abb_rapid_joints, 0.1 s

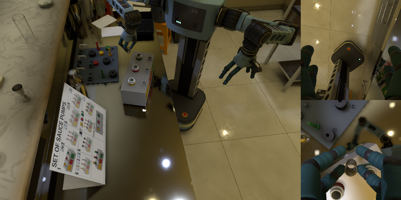R joints 114 54 -106 121 -81 103 76, 389 -249 222, -5 -31 -95, -98 20 -2, 14, tips 18 -15 131, 19 15 131, -19 17 132, -19 -17 132. L joints 126 72 -101 99 -75 112 -15, 422 380 337, -1 0 -100, 73 -69 0, 112, tips 19 66 131, 19 -66 131, -19 -66 131, -19 66 131. Torso joints 690. Base. Camera 1162 379 1000, -52 -31 -80, -51 86 0
T_ROB_R: MoveAbsJ [114.5,54.2,-106.3,120.9,-81.5,103.4,75.5], vmax, fine, tool0;
T_ROB_R: g_MoveTo 13.8;
T_ROB_R: Set_thumb [18.4,-14.8,130.9];
T_ROB_R: Set_index [18.6,15.2,130.9];
T_ROB_R: Set_middle [-18.6,17.2,131.9];
T_ROB_R: Set_ring [-18.6,-16.9,132.1];
T_ROB_L: MoveAbsJ [126.2,72.2,-100.6,98.8,-74.8,112.0,-14.9], vmax, fine, tool0;
T_ROB_L: g_MoveTo 111.7;
T_ROB_L: Set_thumb [18.6,66.1,131.0];
T_ROB_L: Set_index [18.6,-66.1,131.1];
T_ROB_L: Set_middle [-18.6,-66.1,131.1];
T_ROB_L: Set_ring [-18.6,66.1,131.0];
Set_torso [689.6];
Set_base [0.0,0.0,0.0];

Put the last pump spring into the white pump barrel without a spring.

T_ROB_R: MoveAbsJ [113.7,49.7,-104.9,124.1,-74.7,102.4,93.7], vmax, fine, tool0;
T_ROB_R: g_MoveTo 14.0;
T_ROB_R: Set_thumb [18.4,-14.9,131.0];
T_ROB_R: Set_index [18.6,15.4,130.9];
T_ROB_R: Set_middle [-18.6,9.5,129.1];
T_ROB_R: Set_ring [-18.6,-9.8,129.1];
Set_base [0.0,-0.2,0.0];
